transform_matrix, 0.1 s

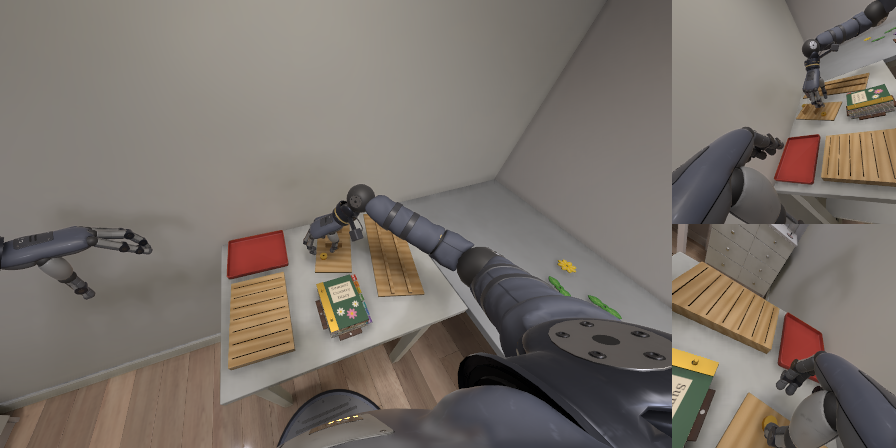R 536 -118 97, -1 0 -100, 29 96 0, 41, tips 15 20 125, 24 75 126, 6 76 125, -10 41 66, -21 39 59. L 484 315 281, 0 -24 -97, -51 84 -21, 96, tips 15 12 123, 21 -106 124, 4 -106 125, -13 -107 122, -28 -104 102. Base. Camera 126 -25 671, 64 -21 -74, -31 -95 0
right matrix: -0.958 0.287 -0.006 0.536 0.287 0.958 0.003 -0.118 0.007 0.001 -1.000 0.097; gripper: 0.041; thumb: 0.015 0.020 0.125; index: 0.024 0.075 0.126; middle: 0.006 0.076 0.125; ring: -0.010 0.041 0.066; little: -0.021 0.039 0.059
left matrix: -0.863 -0.505 0.001 0.484 -0.490 0.837 -0.244 0.315 0.122 -0.211 -0.970 0.281; gripper: 0.096; thumb: 0.015 0.012 0.123; index: 0.021 -0.106 0.124; middle: 0.004 -0.106 0.125; ring: -0.013 -0.107 0.122; little: -0.028 -0.104 0.102
base: 0.000 0.000 0.000

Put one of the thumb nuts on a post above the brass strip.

right matrix: -0.940 0.342 0.004 0.562 0.342 0.940 -0.001 -0.125 -0.004 0.000 -1.000 0.074; gripper: 0.036; thumb: 0.015 0.022 0.124; index: 0.024 0.072 0.125; middle: 0.006 0.075 0.125; little: -0.022 0.039 0.059
left matrix: -0.863 -0.505 0.001 0.484 -0.490 0.837 -0.244 0.315 0.123 -0.211 -0.970 0.281
